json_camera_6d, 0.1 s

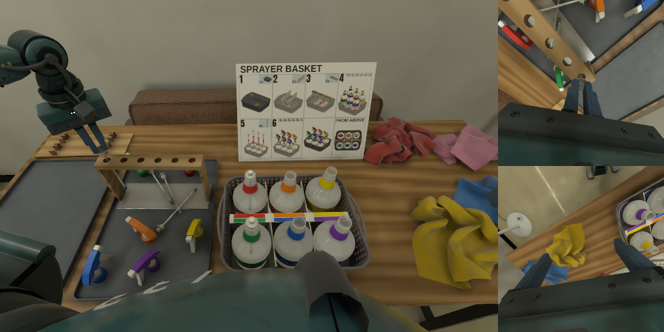R 390 52 301, 0 67 74, -97 -19 17, 110. L -349 -46 543, 0 67 74, -81 44 -40, 9. Base. Head 15 48. Camera 1377, 0 -67 -74
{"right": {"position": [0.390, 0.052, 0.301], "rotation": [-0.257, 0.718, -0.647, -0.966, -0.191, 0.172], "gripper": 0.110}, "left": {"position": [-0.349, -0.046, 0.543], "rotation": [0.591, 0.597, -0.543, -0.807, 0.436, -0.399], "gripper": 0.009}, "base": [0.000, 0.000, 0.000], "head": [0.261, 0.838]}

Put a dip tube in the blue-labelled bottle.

{"right": {"position": [0.390, 0.052, 0.301], "rotation": [-0.257, 0.718, -0.647, -0.966, -0.192, 0.172], "gripper": 0.110}, "left": {"position": [-0.349, -0.082, 0.504], "rotation": [0.591, 0.596, -0.543, -0.807, 0.436, -0.399], "gripper": 0.007}, "base": [0.000, 0.000, 0.000], "head": [0.261, 0.838]}
